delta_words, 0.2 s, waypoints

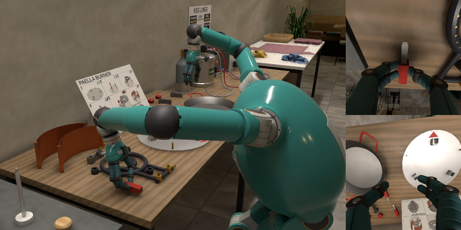R 102 417 1624, 0 100 -1, -51 -1 -86, 60, tips 0 -40 146, 12 38 147, -12 38 147. L -144 615 1002, 30 94 -16, 46 0 89, 13, tips 0 16 144, 12 -15 146, -12 -15 146. Base. Camera 650, 0 34 94, 100 -1 0

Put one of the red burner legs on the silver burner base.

R right 0 open 1t500500500i500500500m500500500 L right 7 up 38 away 10 tipaway 2 cw 3 tipleft 3 close 13t500480491i500518493m500516493 B500500500
